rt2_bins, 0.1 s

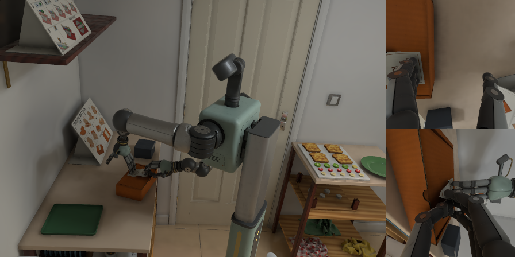R 464 32 947, 89 32 -34, 32 10 94, 0, tips 0 -3 144, 23 -3 143, 0 9 146, -23 -1 143. L 617 71 944, 10 2 -99, 97 24 10, 126, tips 0 76 145, 23 -73 147, 0 -73 147, -23 -74 147. Base. Camera -411 1291 1972, 40 -80 -44, -87 -48 8

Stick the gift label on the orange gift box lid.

0 129 128 130 128 128 128 255 128 122 131 128 131 130 128 135 131 128 131 129 122 127 128 128 128 128 0 128 128 128 128 128 128 128 128 128 128 128 128 128 128 128
